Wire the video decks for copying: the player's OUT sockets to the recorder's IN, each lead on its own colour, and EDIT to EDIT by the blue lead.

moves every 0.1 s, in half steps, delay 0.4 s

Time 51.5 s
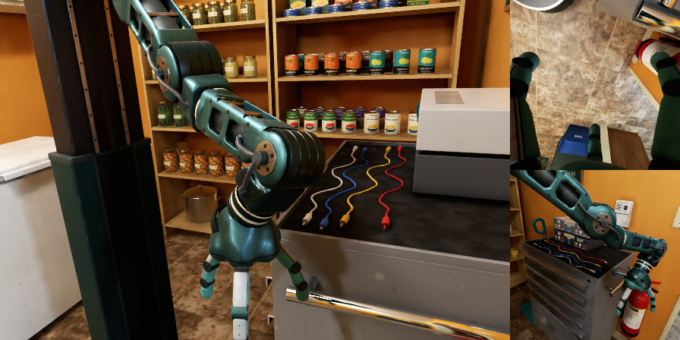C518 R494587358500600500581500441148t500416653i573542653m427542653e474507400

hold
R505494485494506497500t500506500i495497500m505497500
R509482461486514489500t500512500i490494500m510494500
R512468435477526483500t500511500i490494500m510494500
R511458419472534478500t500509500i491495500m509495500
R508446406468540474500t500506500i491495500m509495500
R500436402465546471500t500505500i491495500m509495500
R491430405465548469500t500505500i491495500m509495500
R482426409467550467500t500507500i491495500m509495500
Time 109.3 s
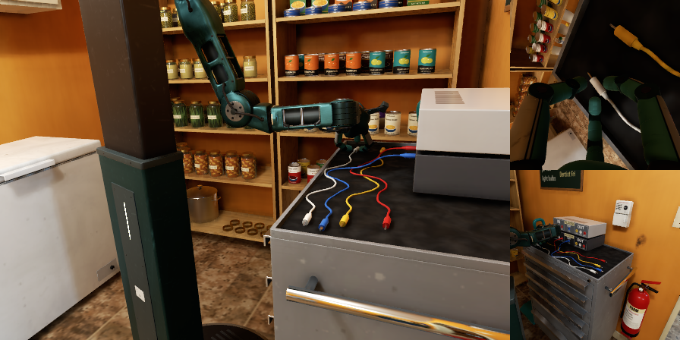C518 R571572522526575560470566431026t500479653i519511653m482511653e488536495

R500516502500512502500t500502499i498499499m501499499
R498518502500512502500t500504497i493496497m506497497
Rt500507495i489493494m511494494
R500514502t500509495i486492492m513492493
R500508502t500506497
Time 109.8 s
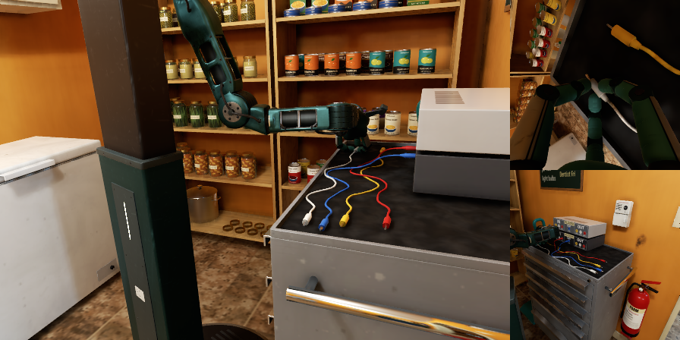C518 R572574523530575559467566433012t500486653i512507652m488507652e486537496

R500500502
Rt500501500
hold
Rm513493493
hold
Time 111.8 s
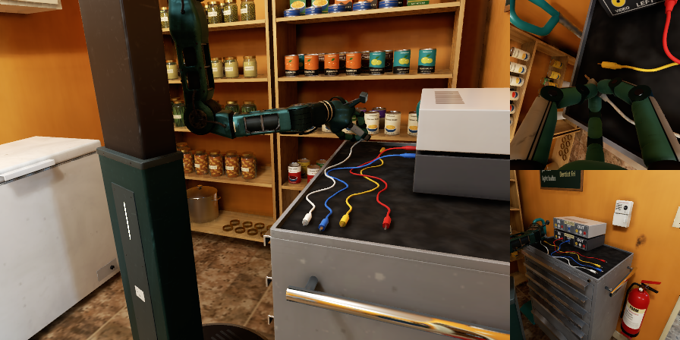C518 R576564519575558532457579456004t500495648i511506651m489506651e461542504

R532502480494546509500
R532504480493546513500
R534506482493544517500
R536504482492544519500
R536504482496540524500
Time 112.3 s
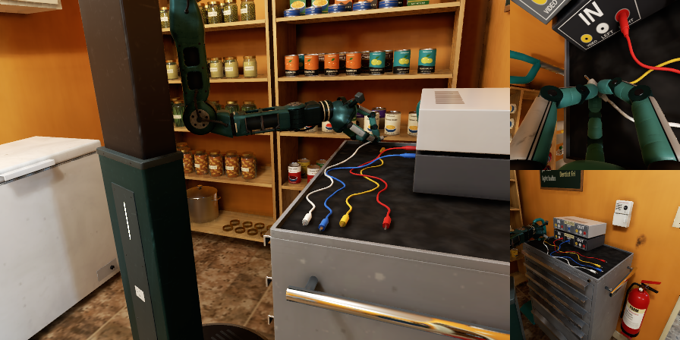C518 R584564513582557495444579475003t500495647i511506651m489506651e461542504

R534502484496534524500
R531500486497524518500
R527500489498516512500
R514500490499508506500
R505498497500504502500
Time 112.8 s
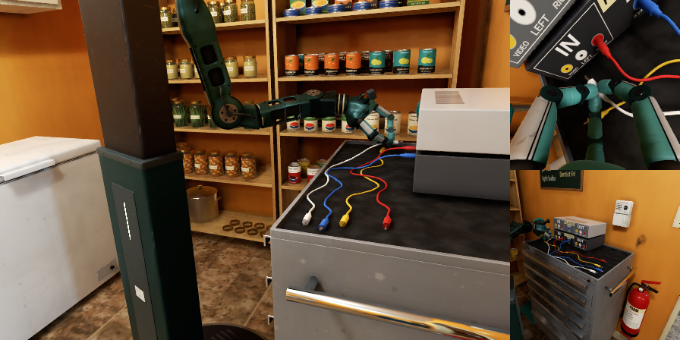C518 R592566507564567462427568497003t500495647i511506651m489506651e479539510

R500498500
hold
hold
R505500497
R511500494502500502500
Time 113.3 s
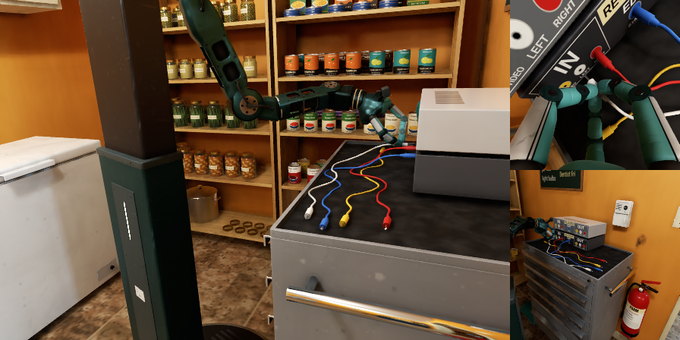C518 R597566504551572453421560506003t500495647i511506651m489506651e490536513

R513500494
R511498498
R507498497
R507500497
R507500497
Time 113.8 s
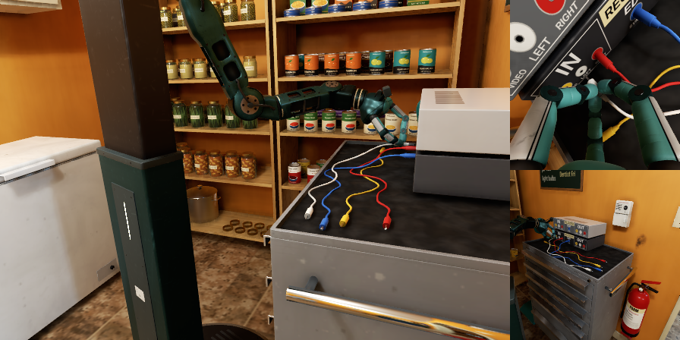C518 R598566504551572453420560506003t500495647i511506651m489506651e491535513

R507500497
R505500497
hold
hold
R504500499
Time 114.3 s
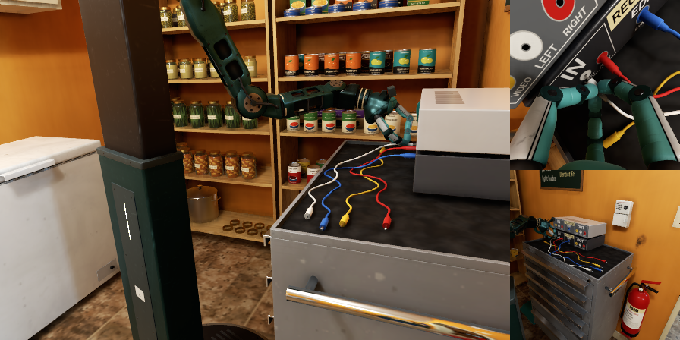C518 R600566503550573454420560507003t500495647i511506651m489506651e493534514

R506500499t500508495i477487484m522487485
R509500498t500518487i466480470m533481471
R509500496t500520485i463479465m536479466
R511500494t500517487
R513498494t500515488
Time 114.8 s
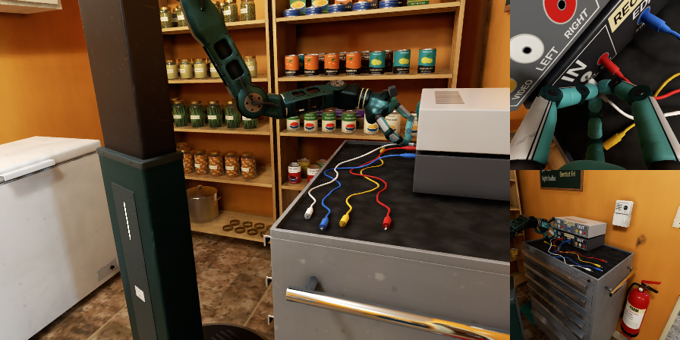C518 R601566503550573454420560507002t500496647i511506651m489506651e494534514

R515498495
R518498493
R520498494
R520500492
hold
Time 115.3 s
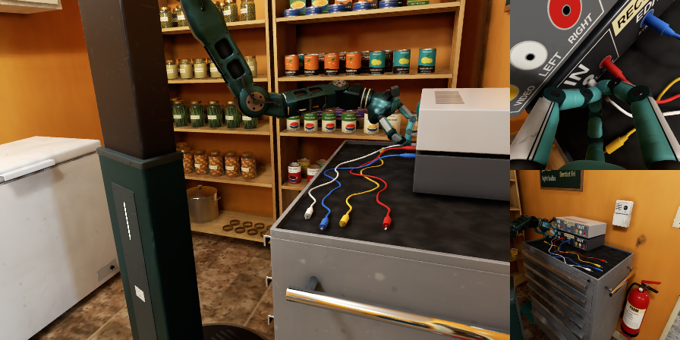C518 R602566502550573454420559507000t500501644i510506651m490506650e495533513

hold
R507500497t500514489i465480466m534480467
R500500500t500507495i472484477m527484478
R493498503t500493503i489494493m510494494
R485494505t500483508i504502501m497502502
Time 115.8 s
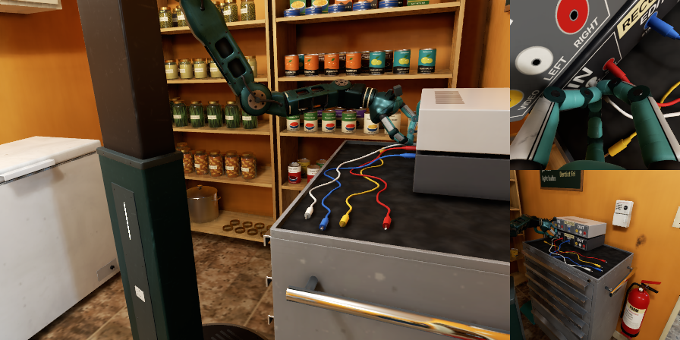C518 R603566502550573454420559507000t500501644i510506650m490506650e497533514

R478486508501494492500t500483508i506503502m495503502
R472478509503490484500t500487506i507504502m493504502
R470474509504482476500t500491502i509505502m491505502
R472476509504474470500t500494500i506503500m494503500
R470482507506464469500i503502500m497502500
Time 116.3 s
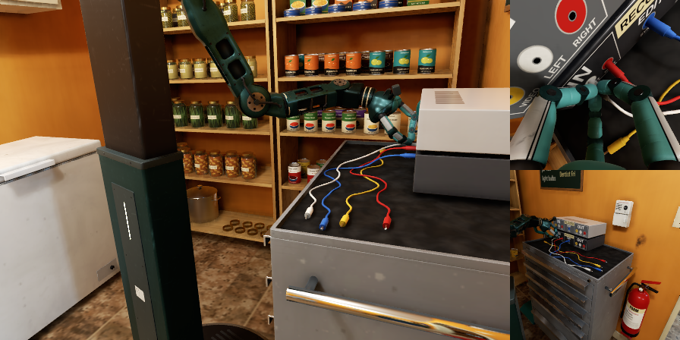C518 R602565502551573454420560507006t500491649i510506651m489506651e495534513

R470486509506456471500
R470490511504450476500
R471494511505446483500
R476496510503448493500
R480500508504450501500
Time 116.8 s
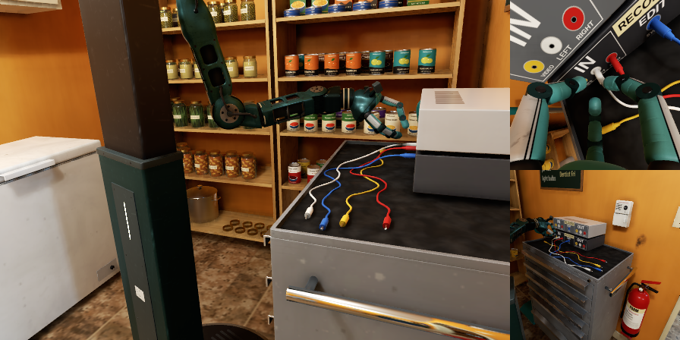C518 R595559505576559472437577493028t500478652i519511652m481511652e478540508

R484510511502448511500
R488514512501448516500
R492518513500448522500
R493520513499450528500
R498522512496458530500
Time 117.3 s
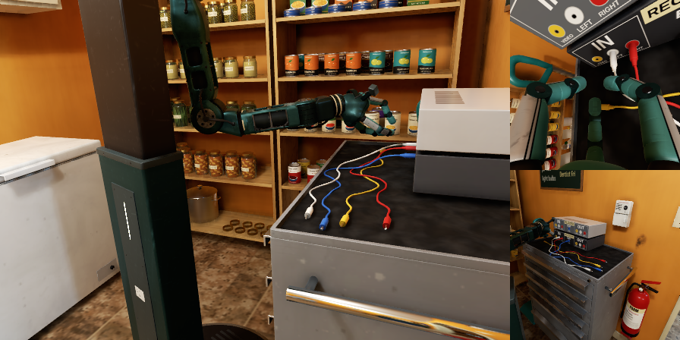C518 R589558509584553512452583470028t500478652i519511652m481511653e466541504

R502522511496466530500
R506524511499474526500
R506522509502482521500
R505516507
R502506502499498504500
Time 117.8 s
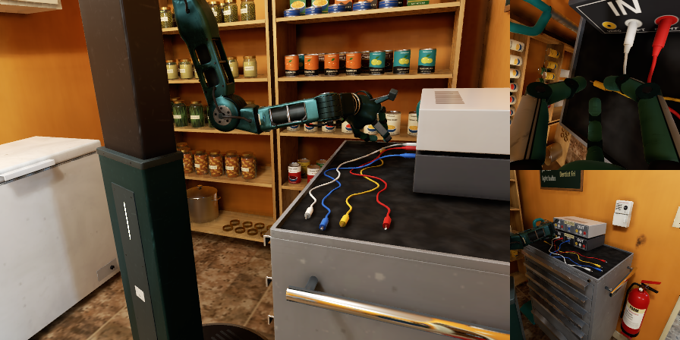C518 R586563513558569542452571449028t500478652i519511652m481511653e479539499

R500500502
R500498502500500500500
hold
R502502500
R504508503
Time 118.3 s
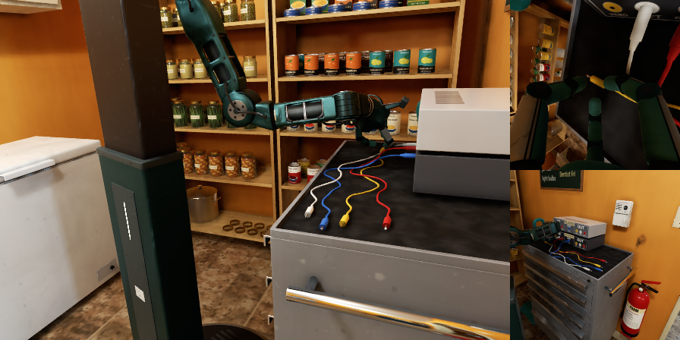C518 R587568514544576548449566444028t500478652i519511652m481511653e489536496

R507516507
R508520510
R508520510
R506518509
R505518507500498500500t500503500i497498500m503498500
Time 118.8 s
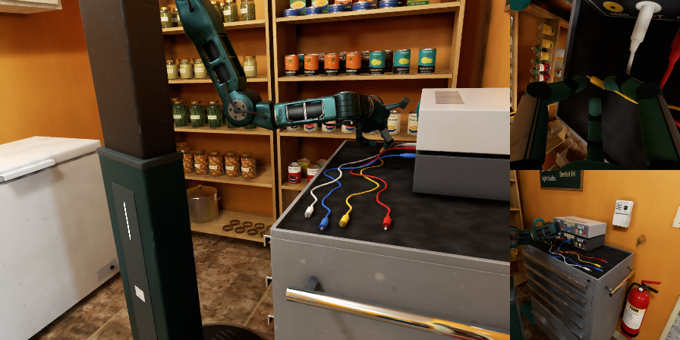C518 R588569515544575549449566444028t500478652i519511652m481511653e490536496

R504514503500494500500t500508500i492496500m508495500
R502512500500490500500t500503500i499499500m502499500
R502512500500484500500t500505498i494497497m505497497
R502512500500480500500t500509496i490494494m510494494
R502514500500478502500t500512495i486492493m514492493
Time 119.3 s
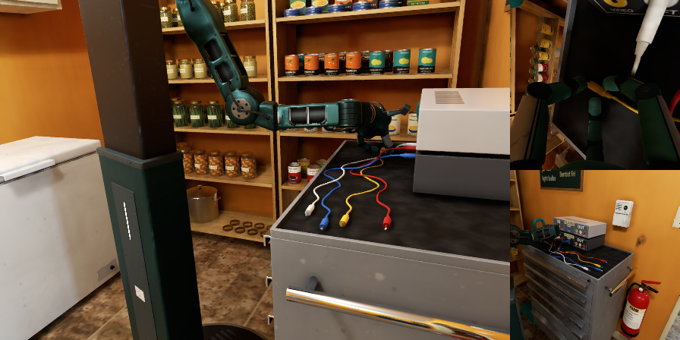C518 R589573517544575549450566444024t500479652i517510652m483510652e491535496

R502514500500480502500
Rt500504498
R502512500
R502506500i488493494
R500500500
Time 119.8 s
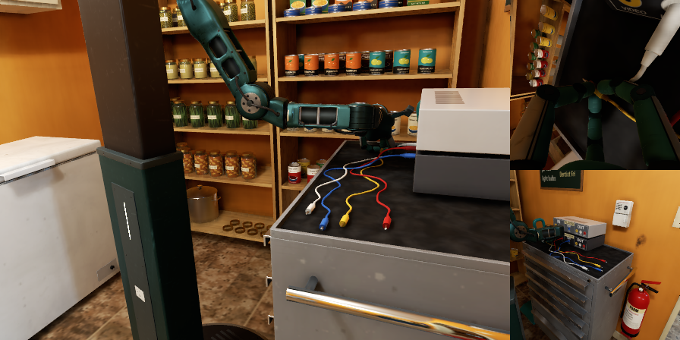C518 R589574517536575556460566437005t500492648i511506650m489506650e499532493

R500498500
Rt500501500m512493493
R500500500500498500500
Ri487493493m513493493
hold
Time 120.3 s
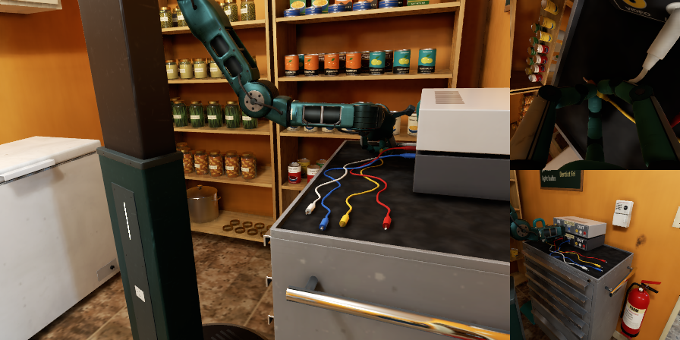C518 R589574517534575556461566435004t500494647i511506650m489506651e501530492

R502496500500500498500t500501500
R502482500499502494500
R500470500500508490500
R498468500503518486500i487492493m514492493
R496472499507526483500
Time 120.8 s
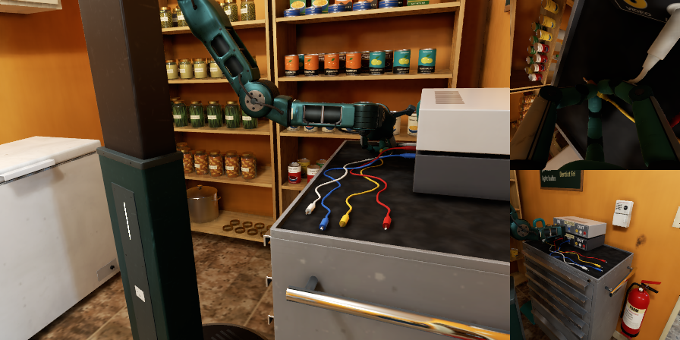C518 R589574517534575557462566435004t500495647i511506651m489506651e501530492

R496480501515534486500m514492492
R498484500518538489500
R498488500522540494500
R498492500521538498500
R498496500514522499500
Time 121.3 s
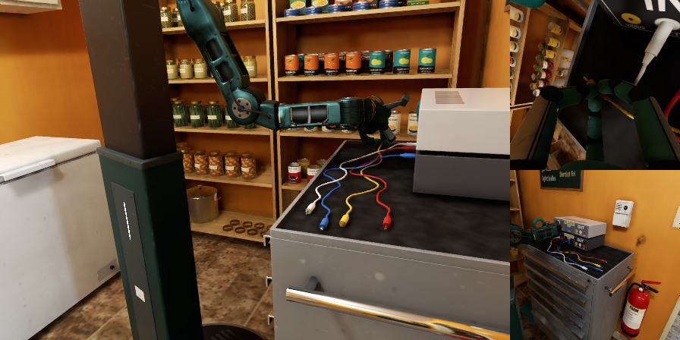C518 R590567517550569553460572443003t500495647i511506651m489506652e492535495

R500498500
hold
hold
hold
hold
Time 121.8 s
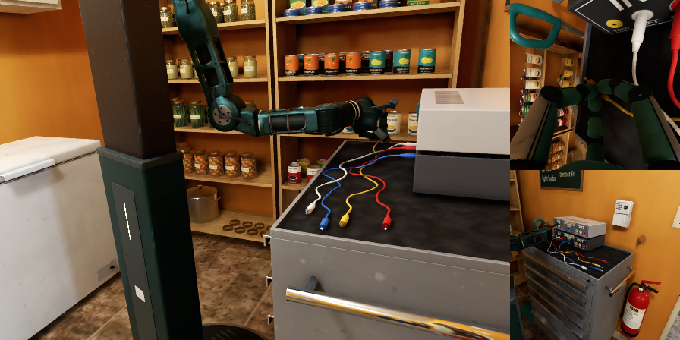C518 R590564517566559546450581468003t500495647i511506651m489506652e479539500

hold
hold
hold
hold
hold
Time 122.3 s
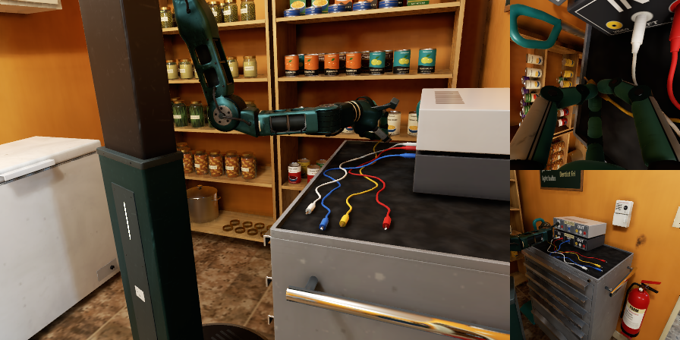C518 R590564516566559546451581468003t500495647i511506651m489506652e479539500

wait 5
R498496500500510498500
R498494502499520494500
R499494504497530493500
R501496506497538493500
R503500505495544495500
R504504503494546497500
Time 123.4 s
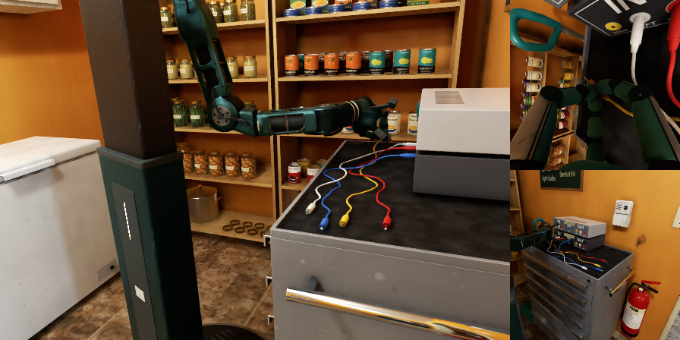C518 R590564516569558543450581470003t500495647i511506651m489506652e478540500

R506504501493546503500
R508506500495546507500
R512502500494548509500
R513506498493548513500
R517504497493546517500
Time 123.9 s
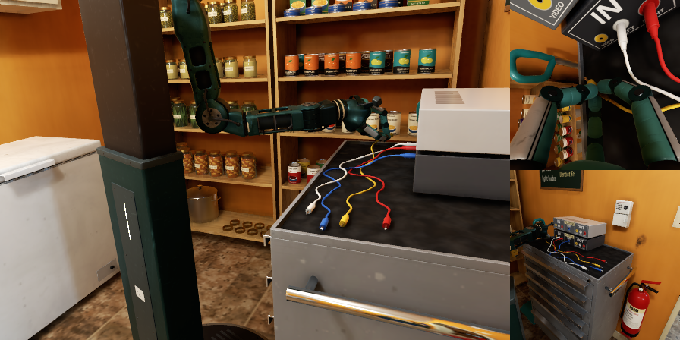C518 R591564516581557513445582486003t500495647i511506651m489506652e469541504

R521506496492544521500
R525504495494540521500
R528504493494536521500
R528502491495528517500
R526498491496518511500
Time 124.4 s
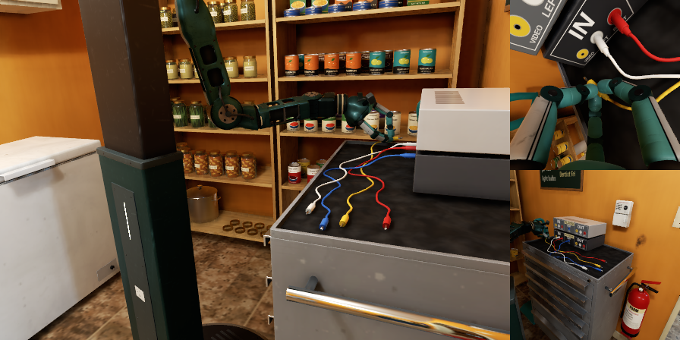C518 R594565515572565477434575506003t500495647i511506651m489506652e476540509

R516498493499508506500
hold
R498500498
R498498500500500500500
R500500500
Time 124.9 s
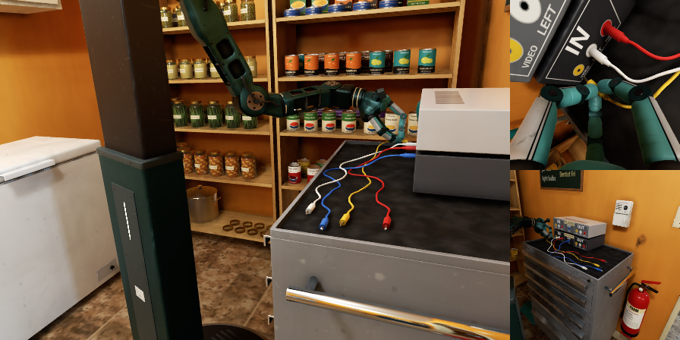C518 R601566513554573458427566521003t500495647i511506651m489506652e494534517

hold
hold
R505500497500502500500
R509498496498504500500
R511498496498504498500
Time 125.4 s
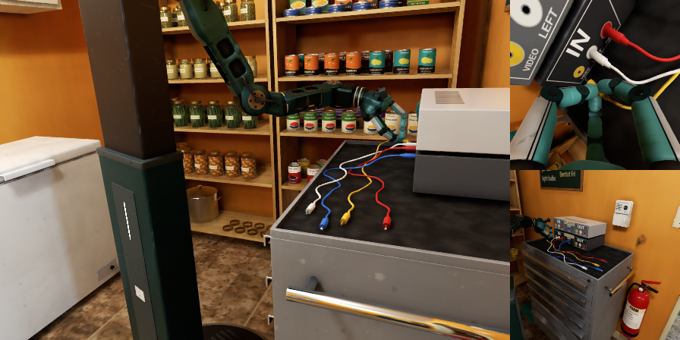C518 R600566512553573458427565521003t500495647i511506651m489506652e495533518

R509500498
R507502497
R507500497
R507498497
R507498497
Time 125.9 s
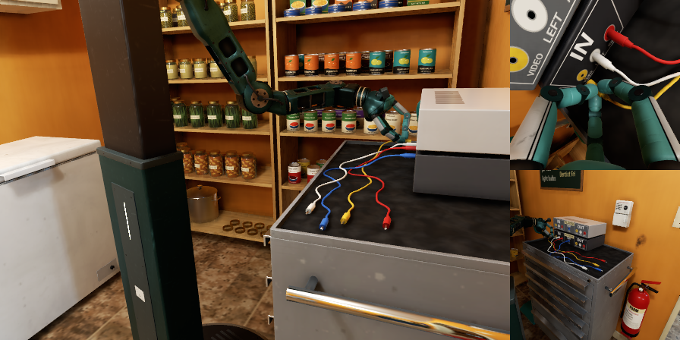C518 R602566512553573456428566522003t500495647i511506651m489506652e497532518

hold
R504500499
hold
hold
hold
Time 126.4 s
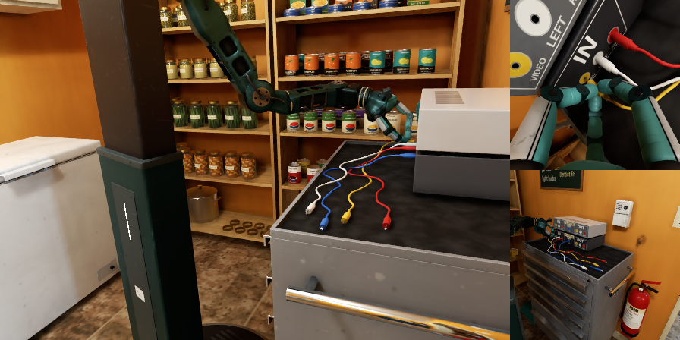C518 R604566511553573456428566522003t500495647i511506651m489506652e499531518

R504502499t500509495i477486484m523487483
R507502497t500519486i465480469m534480468
R509500494t500520484i463479464m537479464
R511500494t500517487i464479466
R514500492t500515488i465480466m535480466
R512498492500500500500m536479465
R511498494m535480466
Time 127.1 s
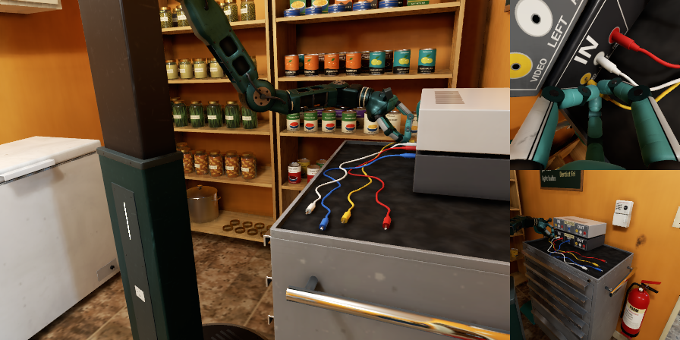C518 R604566511553573456428566522000t500500645i510506651m490506651e499531518

hold
hold
R502502498500500500500
hold
hold
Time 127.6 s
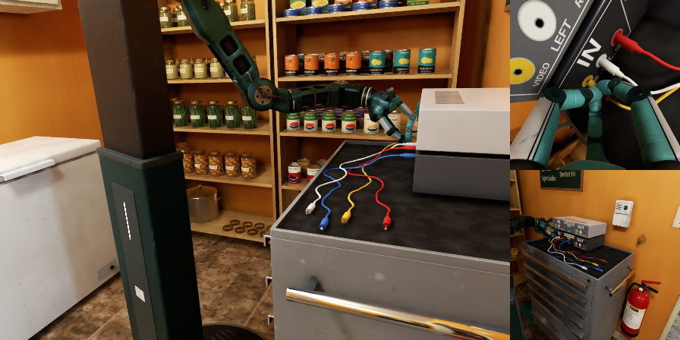C518 R606566510552573456428565522000t500501644i510505651m490506651e501530518

hold
hold
hold
Rt500508494i471483476m529483476
Rt500495503i488493492m512493492
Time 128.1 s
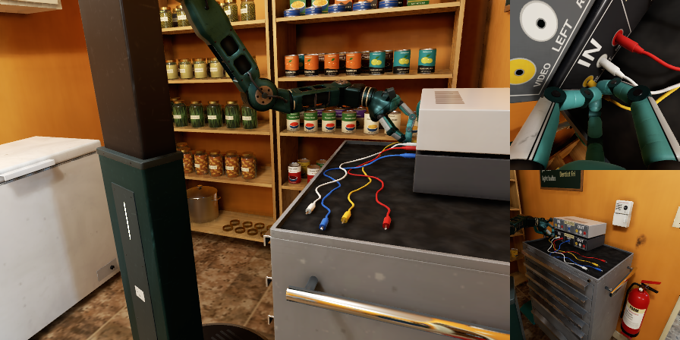C518 R606566510552573456428565522000t500501644i510505651m490506651e500530518

Rt500483508i503502501m497502501
Rt500482508i506503502m494503502
Ri506504502m494504502
Ri506503502m494503502
R498504502497496493500i503502501
R491504502493492484500i501500500m500500499
R487506504492492480500i499499500m501499500
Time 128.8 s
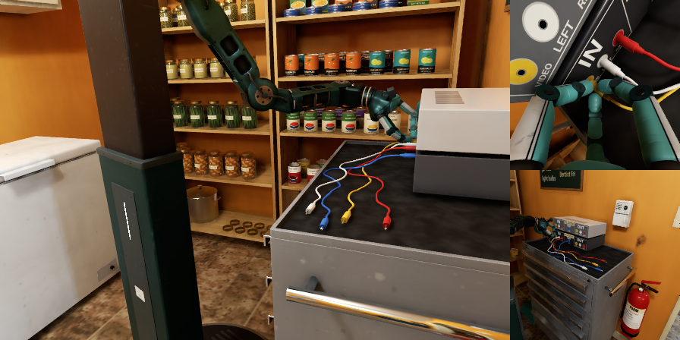C518 R606566510552573456428565522013t500486652i513507652m487507652e501530518

R487506504492492480500
R487506504491492482500
R487506504491490482500
R487506504492490480500
R489506504492492480500
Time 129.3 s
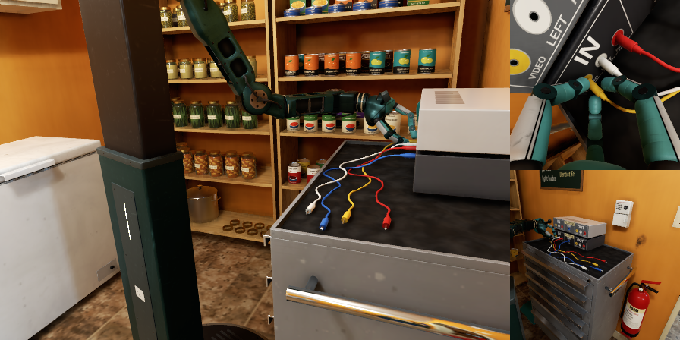C518 R604567510563563455435575515019t500483653i515509653m484509653e495533517

R493504503494494487500
hold
hold
hold
R500498500t500505500i496498500m504498500
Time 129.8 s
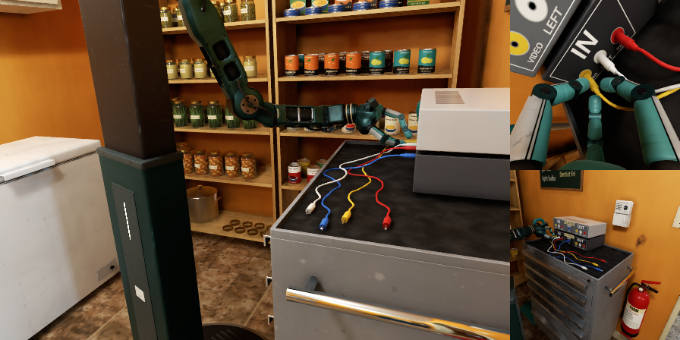C518 R602568511575550456447584505018t500483653i515508653m485509653e490535515

R498496502t500504499i495497498m505497498
Rt500502500i498499500m503499500
Rt500502500i499499500m502499500
Rt500504499i496498498m504498498
Rt500508497i491495495m509495495
Rt500502500i499499500m502499500
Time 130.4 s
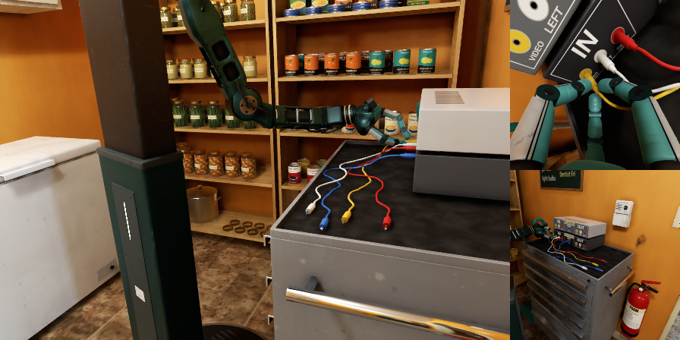C518 R601567512576549457447585504011t500486652i511507652m488507652e489536515

Rt500502499i498499499m502499499
R500500500t500505498i493496497m507496497
Rt500510495i488493493m512493493
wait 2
Rt500505498
hold
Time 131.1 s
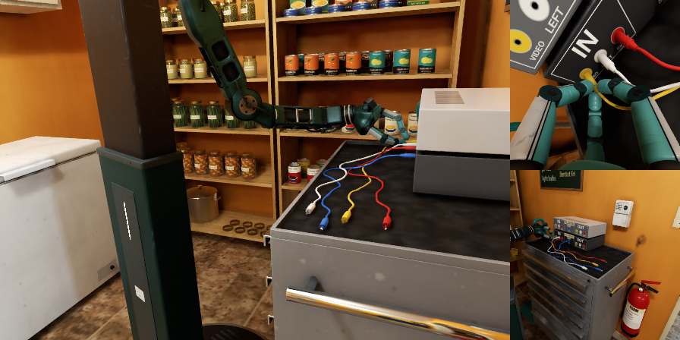C518 R601567512576549457447585504006t500489652i510506652m490506652e489536515

R502500498
R505498497
R509498496
R513500494
R516500493
R518502489
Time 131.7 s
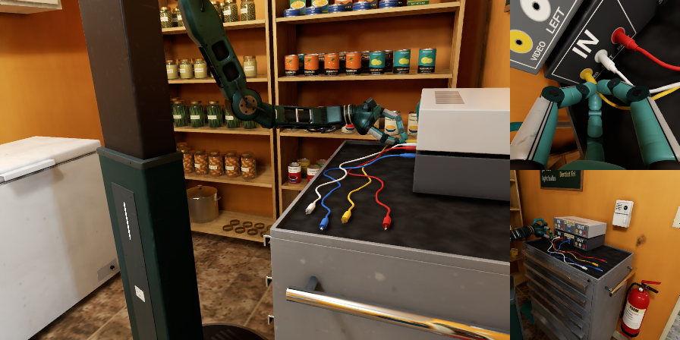C518 R601567512576549457448585504002t500494650i510506652m491505651e489536515

R520502490
R518502489
R516502489
hold
hold
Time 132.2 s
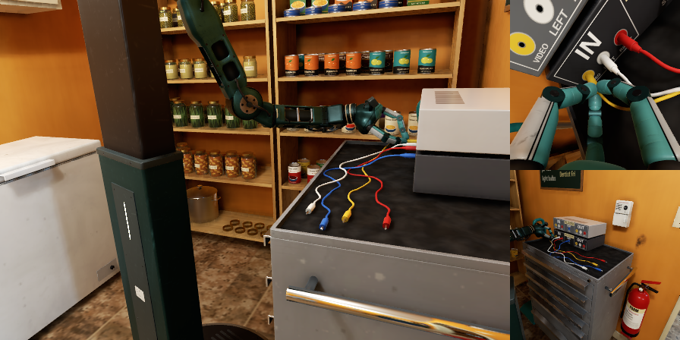C518 R603567511576549457447585504001t500495650i510506652m491505651e490535515

R507502495
R502500500t500497501i493496496m507496496
R498498502t500490503i500500499m500500499
R494492501t500486504i505503501m495503501
R482478497501500494500t500488503i506503501m494503501
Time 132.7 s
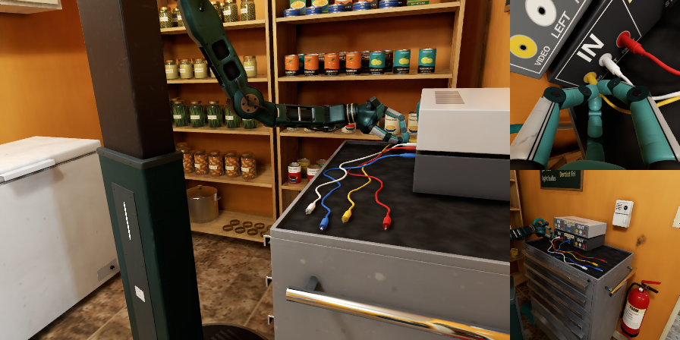C518 R603566511576549457447585504000t500498648i509505651m491505651e491535515

R469462492502500488500t500494502
R455450477497500485500t500494501i506503501m494503501
R448444462482500486500m496502500
R452450454458498498500
R459460456435498508500
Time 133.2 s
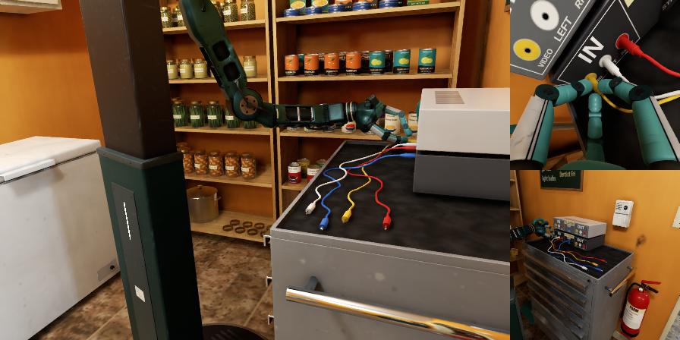C518 R602564511576548457448585504013t500485652i513507652m487508652e488536515

R465470459424498514500
R469476462422500516500
R469478462422502516500
R469480462423504518500
R471484462425506520500
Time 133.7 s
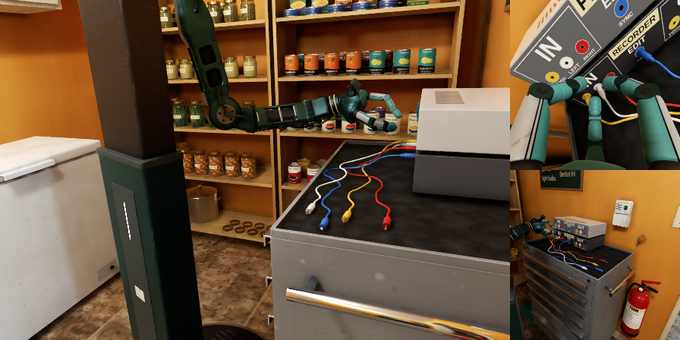C518 R590551502579532448452585480025t500479653i518510653m482510652e473541509

R473486462425506520500
R473488462425508520500
R473490462427510523500
R474490463426510525500
R475492461428510525500
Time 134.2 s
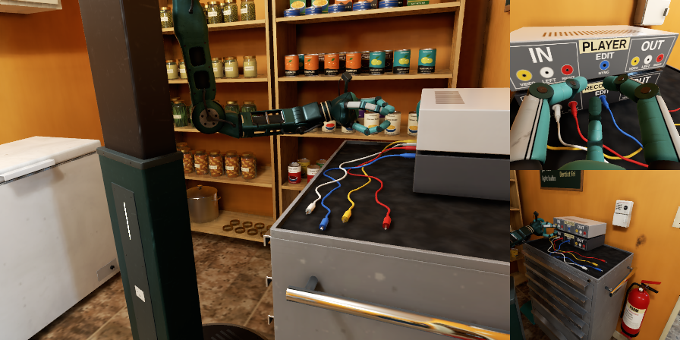C518 R581545491575502433439543433025t500479653i518511653m482510652e464542505

R473494460428512525500
R473494460428512527500
R473496458429512529500
R474496456429514531500
R474496456431514534500
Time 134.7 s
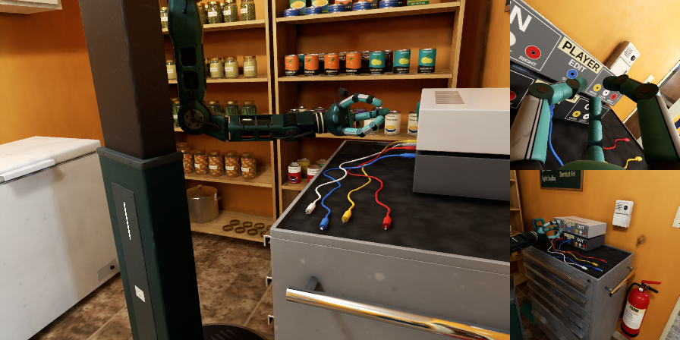C518 R574541481572473436431480431025t500479653i518511653m482510652e455542504

R474498456433514534500
R472498456434514536500
R472498456434514538500
R472498456435514541500
R474500456437514543500
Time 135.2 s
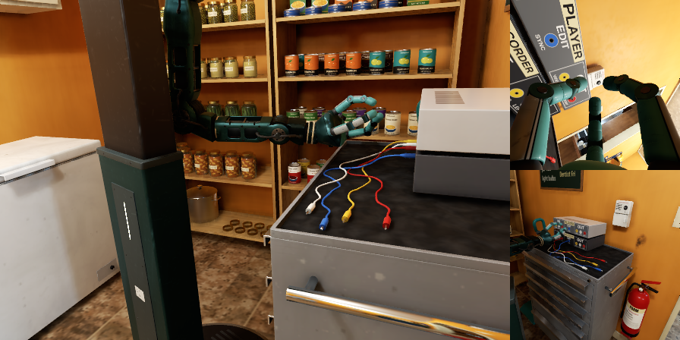C518 R567539471576456452439426471025t500479653i518511653m482510652e449541507

R473502458439514545500
R474500456440514548500
R474500456442512550500
R472504456443512552500
R473506458447512553500
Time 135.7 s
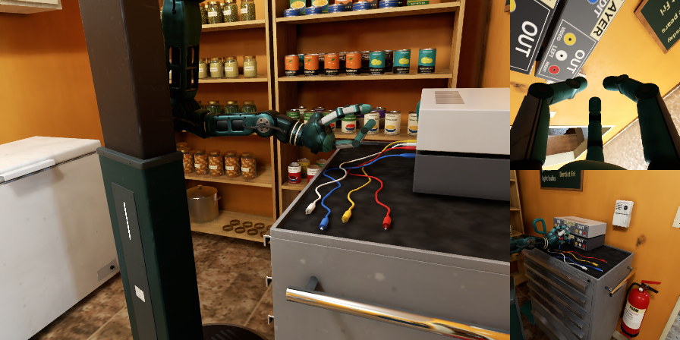C518 R560539461587463468471409528025t500479653i518511653m482510652e445540511

R474506456449512555500
R474506454450512558500
R476508457454512561500
R476512457458512563500
R476516455461512566500
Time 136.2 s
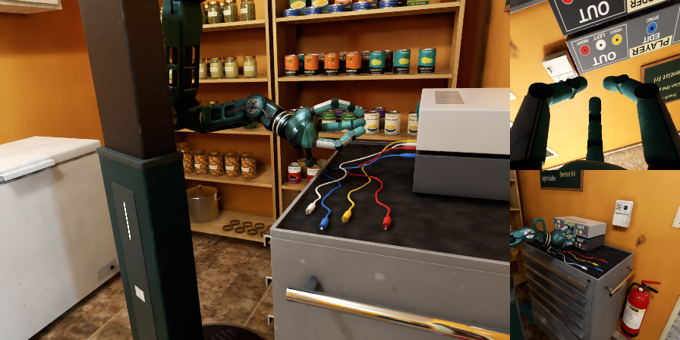C518 R552541449596495471520438576025t500479653i518511653m482510652e445540513

R476516453465514569500
R476520453468514571500
R478524453472516572500
R478526453476518573500
R480528456484520572500
